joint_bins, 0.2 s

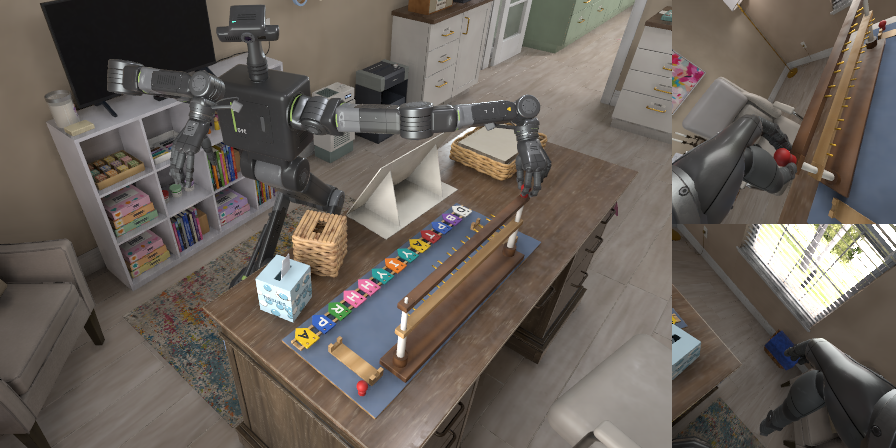R joints 120 7 -86 97 -99 94 -91, 428 76 1149, 0 0 -100, 100 0 0, 96, tips 15 -12 123, 21 106 124, 4 106 125, -13 107 122, -28 104 102. L joints 149 76 44 42 117 90 89, -2 869 1055, 3 8 -100, -84 -54 -7, 23, tips 17 -30 123, 23 -64 124, 5 -72 125, -10 -42 59, -22 -41 53. Torso joints 280. Base. Camera 1261 887 1838, -70 -35 -62, -43 90 -1

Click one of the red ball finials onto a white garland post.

128 128 128 128 128 128 128 255 128 128 128 128 128 128 128 128 128 128 128 128 128 128 128 129 130 108 122 144 136 137 99 127 129 128 128 126 128 129 130 128 128 131 131 128 129 130 128 128 128 128
